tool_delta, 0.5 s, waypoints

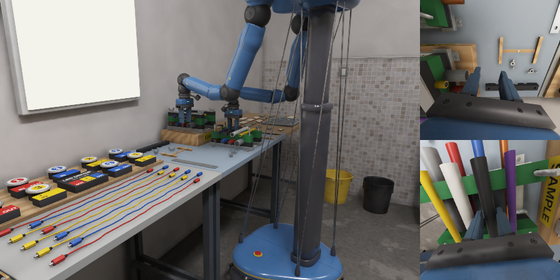R 133 366 1769, 0 100 0, -86 0 51, 31. L -142 295 1702, 0 100 0, -67 0 -74, 42. Base. Camera 456, 0 23 97, 100 1 0

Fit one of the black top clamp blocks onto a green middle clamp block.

R424495452500500500500 L464541504500500582531 B500500500
